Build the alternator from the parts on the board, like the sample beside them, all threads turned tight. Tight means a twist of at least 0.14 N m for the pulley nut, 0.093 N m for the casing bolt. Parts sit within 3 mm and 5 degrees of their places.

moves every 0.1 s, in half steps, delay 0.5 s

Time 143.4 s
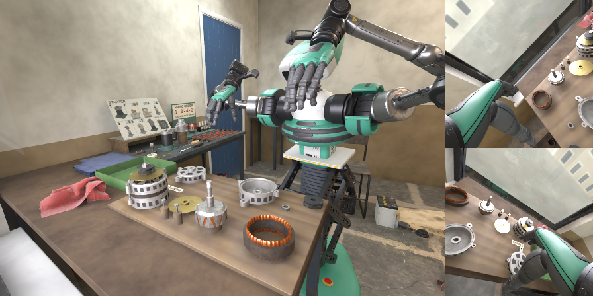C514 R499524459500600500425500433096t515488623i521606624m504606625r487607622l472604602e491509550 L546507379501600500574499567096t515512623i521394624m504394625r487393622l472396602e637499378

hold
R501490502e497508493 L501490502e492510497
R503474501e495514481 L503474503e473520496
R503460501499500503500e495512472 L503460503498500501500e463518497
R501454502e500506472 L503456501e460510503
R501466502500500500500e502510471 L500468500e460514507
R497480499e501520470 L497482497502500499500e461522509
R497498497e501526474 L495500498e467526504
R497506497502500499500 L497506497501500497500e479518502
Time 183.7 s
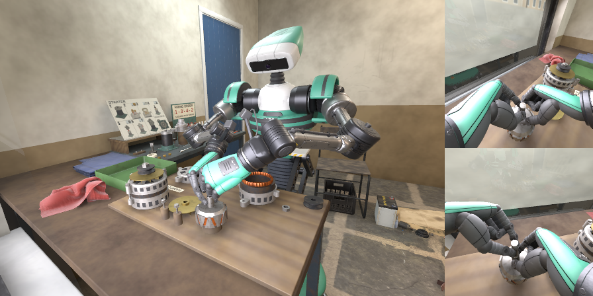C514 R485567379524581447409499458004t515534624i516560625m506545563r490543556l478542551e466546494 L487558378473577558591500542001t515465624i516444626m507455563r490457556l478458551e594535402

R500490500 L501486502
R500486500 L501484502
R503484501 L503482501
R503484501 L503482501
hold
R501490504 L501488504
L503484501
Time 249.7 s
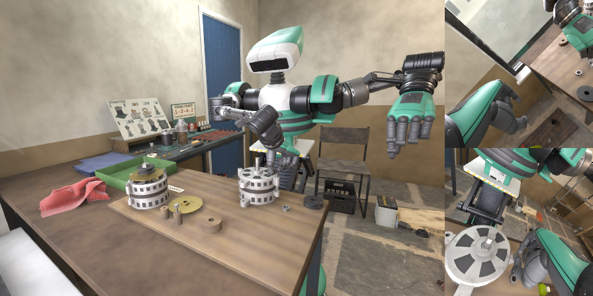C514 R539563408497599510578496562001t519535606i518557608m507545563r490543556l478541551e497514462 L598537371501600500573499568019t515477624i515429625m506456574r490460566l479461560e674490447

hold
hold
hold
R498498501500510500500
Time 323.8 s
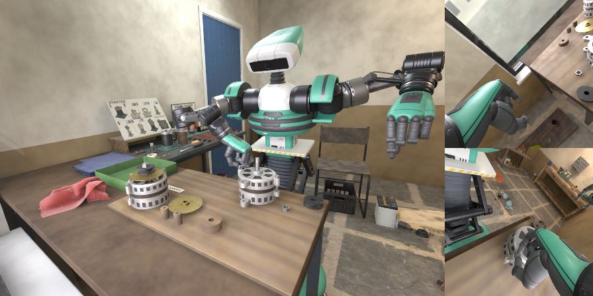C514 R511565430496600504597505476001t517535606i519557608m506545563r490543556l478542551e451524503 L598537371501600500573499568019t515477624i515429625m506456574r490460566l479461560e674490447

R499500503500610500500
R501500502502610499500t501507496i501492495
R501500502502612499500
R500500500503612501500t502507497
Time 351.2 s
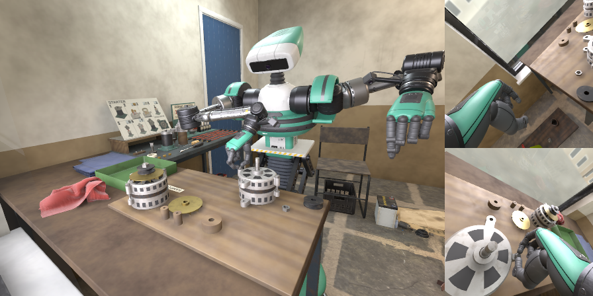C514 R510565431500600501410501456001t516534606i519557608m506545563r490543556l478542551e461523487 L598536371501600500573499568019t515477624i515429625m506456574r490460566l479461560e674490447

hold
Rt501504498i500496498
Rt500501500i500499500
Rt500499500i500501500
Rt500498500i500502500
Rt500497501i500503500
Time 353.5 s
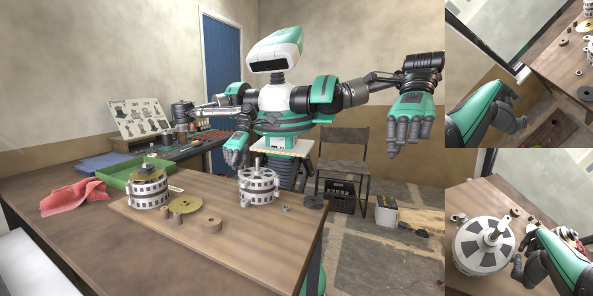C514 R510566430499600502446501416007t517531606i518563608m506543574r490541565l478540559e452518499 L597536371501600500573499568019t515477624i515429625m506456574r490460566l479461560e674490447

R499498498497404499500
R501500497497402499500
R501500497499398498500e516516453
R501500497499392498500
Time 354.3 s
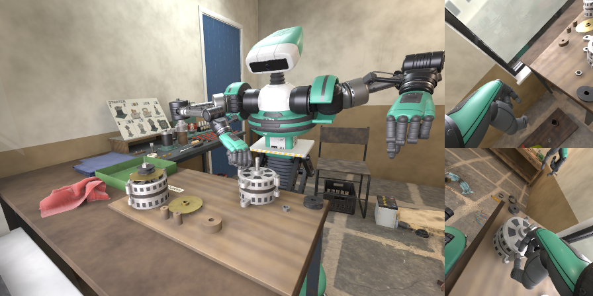C514 R510566430498600500578502438007t517531606i518563608m506543574r490540566l479540559e446517514 L597536371501600500573499568019t515477624i515429625m506456574r490460566l479461560e674490447

R500498500501466502500
hold
hold
R498500501500500500500
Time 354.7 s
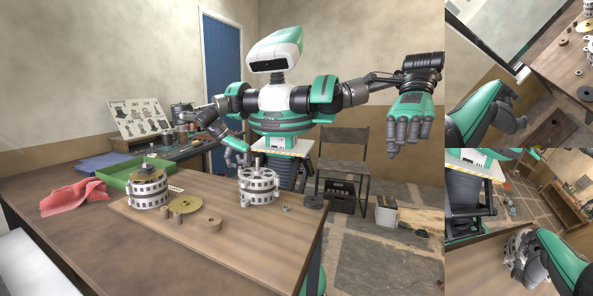C514 R510566430500600499600500510007t517531606i518563608m506543574r490540566l479540559e452521500 L597537371501600500573499568019t515477624i515429625m506456574r490460566l479461560e674490447

R500500500
Rt500504500i500495500
R501502502t500505500
Ri500495500
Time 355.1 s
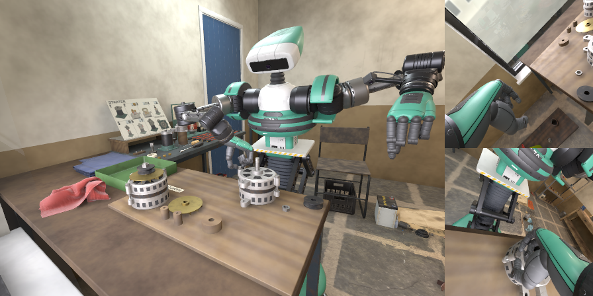C514 R511565430500600499590500543007t517531606i518563608m506543574r490540566l479540559e457520492 L597537371501600500573499568019t515477624i515429625m506456574r490460566l479461560e674490447

R501502502i500500499
hold
Rt501502498i501493497m500500499r500500499
R498500501500516500500t502510494i503486493m500500497r500500497l500500498
R498500501500556500500t502517490i504480488
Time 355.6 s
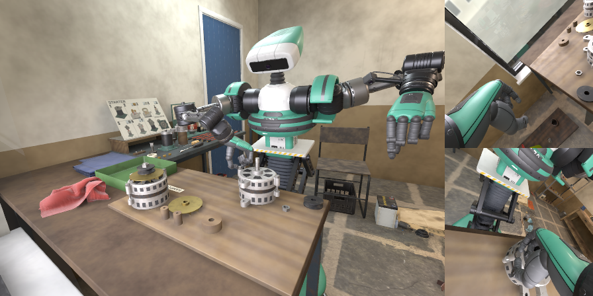C514 R511566430500600499590500543003t517534606i518560608m506543574r490540566l479540559e457520492 L598537371501600500573499568019t515477624i515429625m506456574r490460566l479461560e674490447

R496500501501592502500t502517489m500500497r500500497l501500497
R496500501500610500500t502517490m500500497r500500497
R497500499499612498500t502516491i502482489m500500497l501501498
R498500501501612497500t502514492i503483490m500500497r500500497l500500498
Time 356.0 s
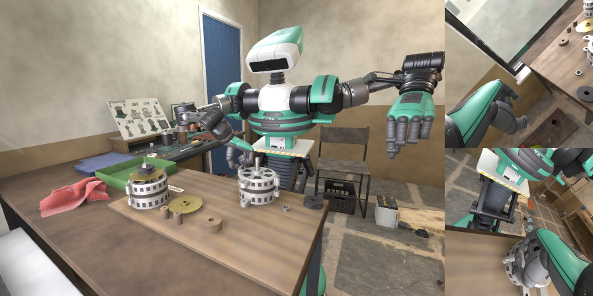C514 R511566430500600499591500542000t518536606i519559608m506543574r490540565l479540559e456520492 L597537371501600500573499568019t515477624i515429625m506456574r490460566l479461560e674490447

R498502501502612499500t502513493i502485491m500500497l500500498
R498502501500610500500t502511494i503487492m500500497r500501497l500500498
R499502503500610500500t501510495i502488493m500500497l500501498
R501502502500610500500t501509495i502490494m500500497r500501498l500501498
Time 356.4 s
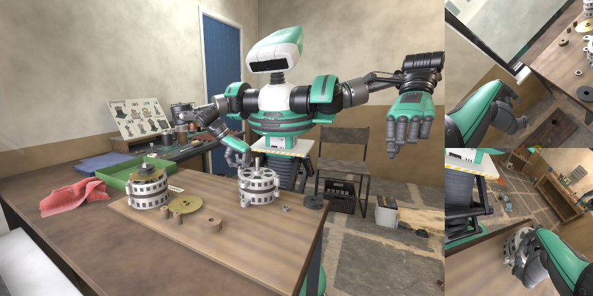C514 R510566430499600500598501480000t517536606i519558608m506544569r490540562l479540556e450521504 L597536371501600500573499568019t515477624i515429625m506456574r490460566l479461560e674490447

R501502502500612500500t501508495m500501498r500501498
R501502502500612500500t501507496i502491495r500501499l500501499
R500502500500612500500m500501499r500502499l500501499
R500500500503612501500
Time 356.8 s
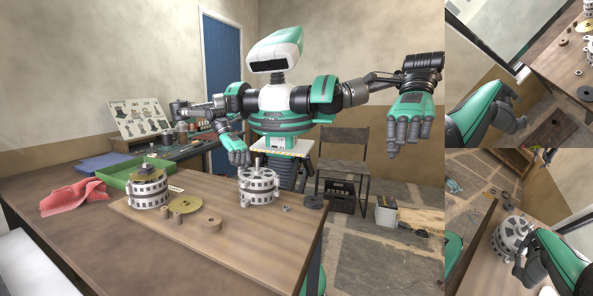C514 R510566430498600501556502417000t517535606i518558609m506544566r490540558l478540553e446518516 L598537371501600500573499568019t515477624i515429625m506456574r490460566l479461560e674490447

R500500500503612501500
R500502500501612502500
R500502500501596502500
R500502500501556502500
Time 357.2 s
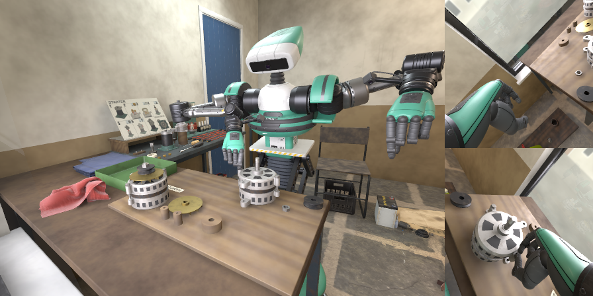C514 R509566431500600501480501402001t517535606i519557608m506545563r490541556l478542551e447519511 L597537371501600500573499568019t515477624i515429625m506456574r490460566l479461560e674490447

hold
hold
hold
R500500500500500500500
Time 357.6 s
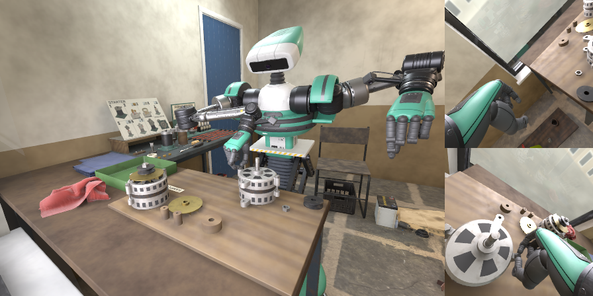C514 R510566431501600500417501444001t517534606i519557608m506545562r490543556l478542551e457524493 L598536371501600500573499568019t515477624i515429625m506456574r490460566l479461560e674490447

hold
hold
hold
R500500500
hold
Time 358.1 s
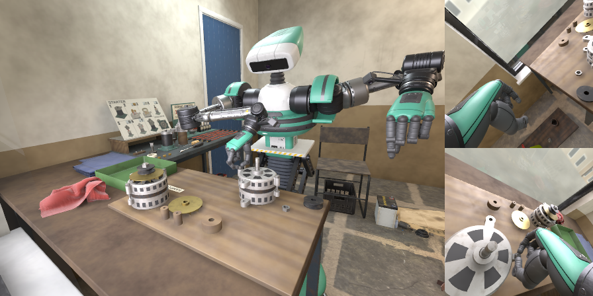C514 R510566431500600500409500457001t517534606i519557608m506545562r490543556l478542551e461523487 L598536371501600500573499568019t515477624i515429625m506456574r490460566l479461560e674490447

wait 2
Rt501506497i501493496
Rt500502499i500497499
Rt500499500i500501500
hold
Rt500498500i500502500
Rt500497501i500503500
Rt500496501i500504500
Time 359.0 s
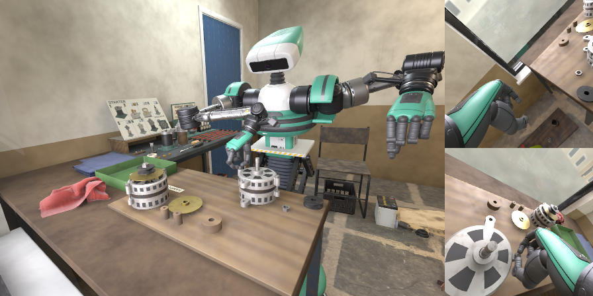C514 R510566431500600500409500457001t517534606i519557608m506545562r490543556l478542551e460523487 L597537371501600500573499568019t515477624i515429625m506456574r490460566l479461560e674490447

Rt500498500i499504500m500499504r500498502l500499501
Rt501500500m500498507r500498506l501498505
Rm500498507r500500505l500499503
Ri500500499m500500506r500500503l501499505
Rm500501505r500500502l501499504
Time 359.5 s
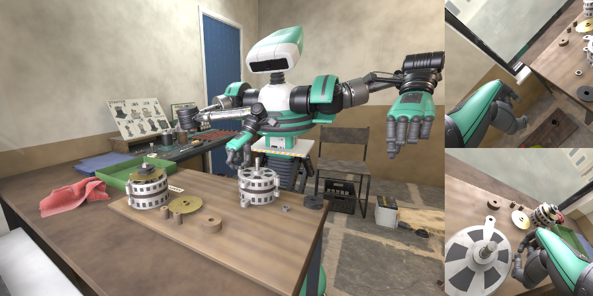C514 R510566431500600500409500458006t517531606i519560608m506545562r490543556l478542551e461523487 L597537371501600500573499568019t515477624i515429625m506456574r490460566l479461560e674490447

R500498500500496500500
R499500498500460500500r500500502l500500502e475474525
R499500498500418500500r500500502
R499500498500394500500r500500502l500500501e443468585
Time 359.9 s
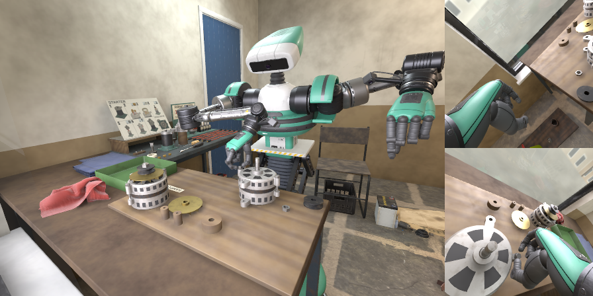C514 R510566431500600500409500458007t517530607i518563608m506543570r490541561l478540555e461523487 L597537371501600500573499568019t515477624i515429625m506456574r490460566l479461560e674490447

R500498500500390500500
R500498500497388499500r500499501
R502500499497388499500r500499501e465488591
R502498499497392499500
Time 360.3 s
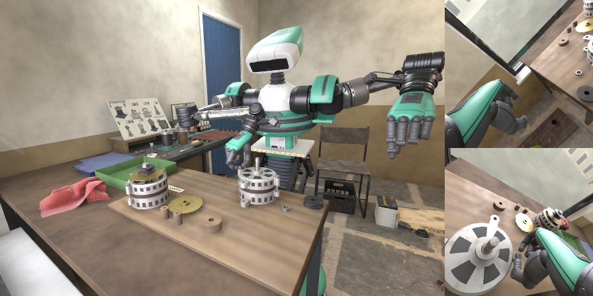C514 R510566431500600500419500442008t518531607i518563608m506544574r490541564l479539559e459521489 L598537371501600500573499568019t515477624i515429625m506456574r490460566l479461560e674490447

R499496498497396499500
R499496498497400497500
R499498496497402497500
R499500496499402498500
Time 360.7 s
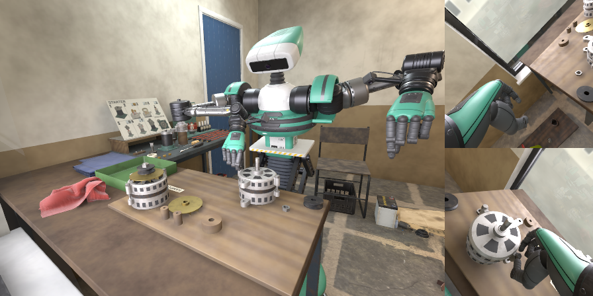C514 R510566431499600502483501402008t518531607i518563608m506544574r490540565l479539559e448517507 L597537371501600500573499568019t515477624i515429625m506456574r490460566l479461560e674490447

R501500497499400498500
R501500497499396498500
R502498499497392499500e528518429
R502498499497390499500
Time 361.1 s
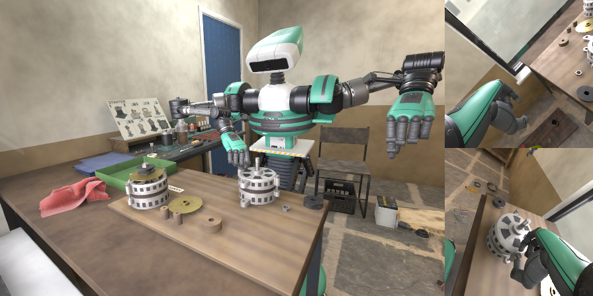C514 R510566431498600501553501415008t518531607i518563608m506544574r490540566l479539559e445515517 L597537371501600500573499568019t515477624i515429625m506456574r490460566l479461560e674490447

R502500499498388501500
R503502501500404500500e543500423
R503500501500446500500
R498500501501482502500
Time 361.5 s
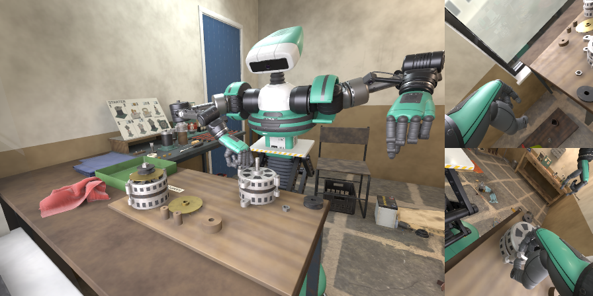C514 R510566430499600500596501471008t518531607i518563608m506544574r490540566l479539559e447519510 L597537371501600500573499568019t515477624i515429625m506456574r490460566l479461560e674490447

hold
hold
Rt500505500i500496500
Ri500495500
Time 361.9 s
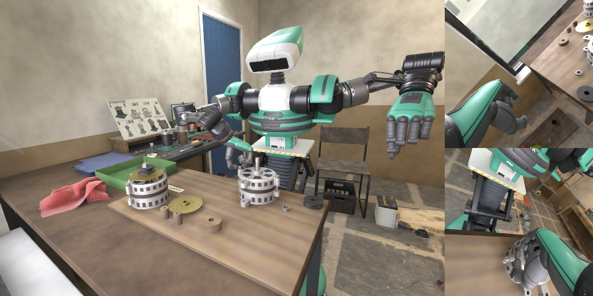C514 R511566430501600499592500540008t518531607i518563608m506544574r490540566l479539559e455521494 L597537371501600500573499568019t515477624i515429625m506456574r490460566l479461560e674490447

R501498502501502502500
Rt500502500i500501500
Ri500501500
Rt500503497i501494497r500500499
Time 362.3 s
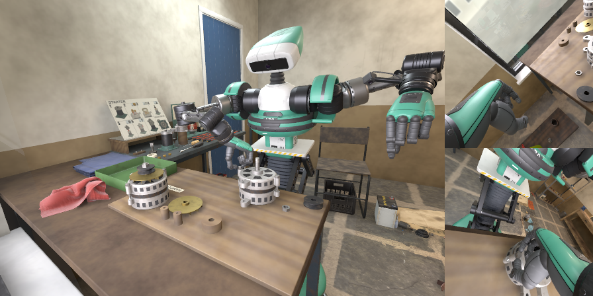C514 R510566430500600499590500543007t518531607i518563608m506544574r490540566l479539559e457520492 L597536371501600500573499568019t515477624i515429625m506456574r490460566l479461560e674490447

R500500500500516500500t501506495i502490495m500500497r500500498l500500498
R499500498500556500500r500500497
R497500499500592500500t501507496i502489495m500500497r500500497l501500497
R496500500500608500500t501508496m500500497r500500497
R496500500500612500500t501509495i502489494m500500497r500501498l500501498
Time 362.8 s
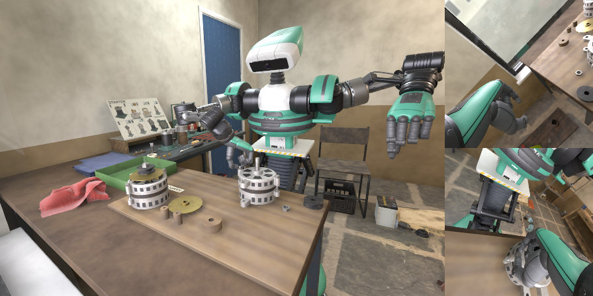C514 R511566431499600500591501542001t517536607i518561608m506544574r490540566l479539559e456520492 L597537371501600500573499568019t515477624i515429625m506456574r490460566l479461560e674490447

R496500501500612500500t501510495i502488494m500500497l500501498
R498500501499610498500i502488493r499501498
R499500503499610498500t501511494i502487493m500500498l500500498
R499500503501610497500i502487492r500501498l500501498
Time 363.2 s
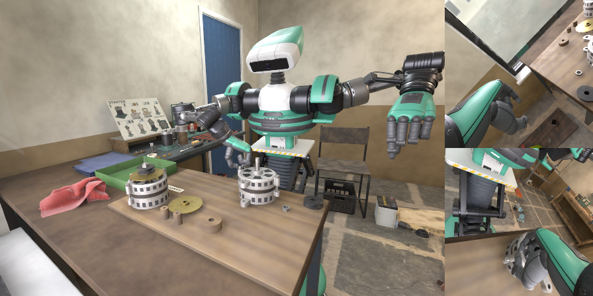C514 R511566430498600500600502509001t518536605i519558608m506544571r490540563l479539557e452520500 L598537371501600500573499568019t515477624i515429625m506456574r490460566l479461560e674490447

R501500504502610499500t501512493m500501498r500501498
R501500504500610500500t501513493i502486492m500501498r500501498l500501498
R501500504501610502500t501512493i501487492m500501498r500501498
R501500502501612502500m500500498
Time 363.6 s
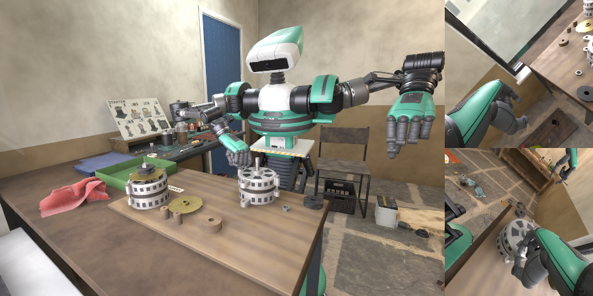C514 R510566430498600501577502436001t518535606i519558608m506544567r490541560l479540555e446518515 L598537371501600500573499568019t515477624i515429625m506456574r490460566l479461560e674490447

R498502501501612502500t501510494i503488493
R498502501500612500500i502489493
R500502500502612499500t500510495i500490494r499501499
R500500500503596501500t500509495i499491494
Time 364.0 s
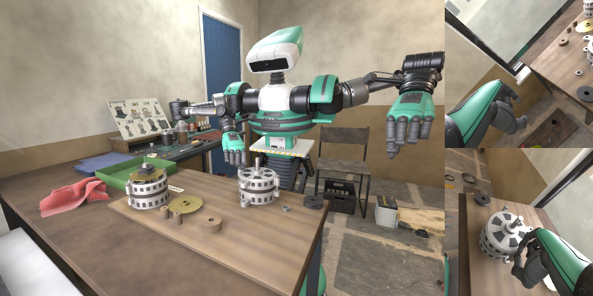C514 R509566431500600502510501400001t518535606i518558608m506545565r490542558l478541552e446517515 L597537371501600500573499568019t515477624i515429625m506456574r490460566l479461560e674490447

R498500501503556503500i502491495
Rt501509495i502492495
hold
hold
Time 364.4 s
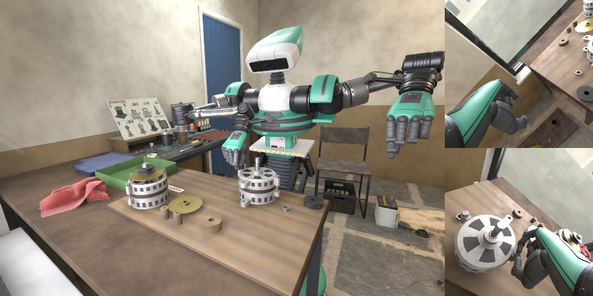C514 R509566431502600500436501423001t518535606i521557608m507545563r490542557l478542551e453521498 L597536371501600500573499568019t515477624i515429625m506456574r490460566l479461560e674490447

Rt500505497i500495497e497482499
Rt500501500i500499500
Rt500499500i500501500
Rt500498500i500502500
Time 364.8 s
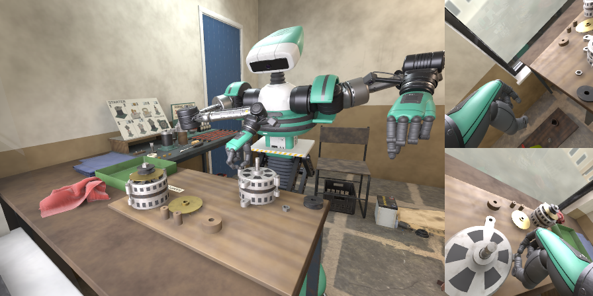C514 R510566431501600500409501458001t517534606i519557608m507545563r489543556l478542551e460524488 L598537371501600500573499568019t515477624i515429625m506456574r490460566l479461560e674490447

Rt500497500i500503500
Rt500497500i500503500
Rt500496500i500503500
Rt500498500i499503500m500500501r500499501l500500501
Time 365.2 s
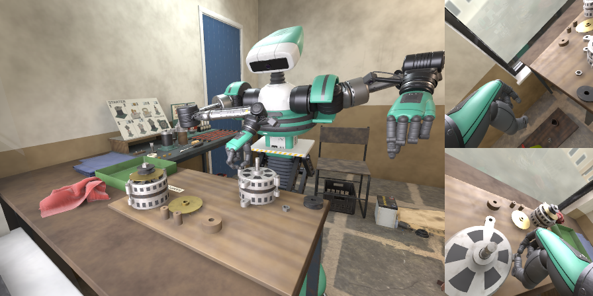C514 R510566431501600500409501458002t517534606i519557608m507545563r489543556l478542551e460521487 L598536371501600500573499568019t515477624i515429625m506456574r490460566l479461560e674490447

Rt500501500i499503500m500499505r500498503l501498503
Rm500498507r501497504l500499503
R502500499500484500500m500499507r500499506l501498505e488484509
R502500499499444498500m500500506
